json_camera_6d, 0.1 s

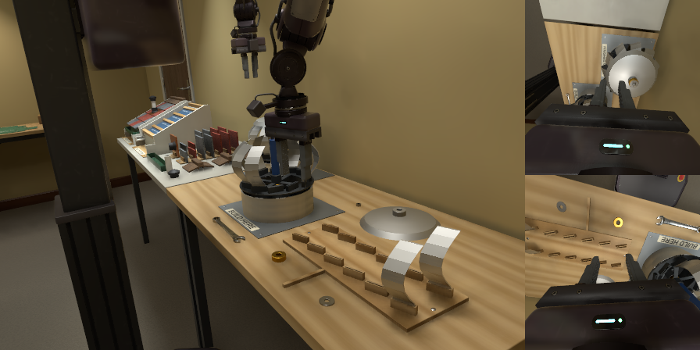R 67 -8 800, 9 94 31, -70 -16 70, 48. L -40 -350 1350, 8 96 28, 88 -20 42, 22. Base. Camera 1183, -8 -95 -29
{"right": {"position": [0.067, -0.008, 0.800], "rotation": [-0.709, 0.283, -0.646, -0.699, -0.165, 0.696], "gripper": 0.048}, "left": {"position": [-0.040, -0.350, 1.350], "rotation": [-0.460, -0.215, 0.862, 0.884, -0.199, 0.422], "gripper": 0.022}, "base": [0.000, 0.000, 0.000]}

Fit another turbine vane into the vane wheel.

{"right": {"position": [0.097, 0.014, 0.751], "rotation": [-0.750, 0.281, -0.599, -0.654, -0.180, 0.734], "gripper": 0.048}, "left": {"position": [-0.040, -0.350, 1.349], "rotation": [-0.460, -0.217, 0.861, 0.884, -0.199, 0.422], "gripper": 0.022}, "base": [0.000, 0.000, 0.000]}
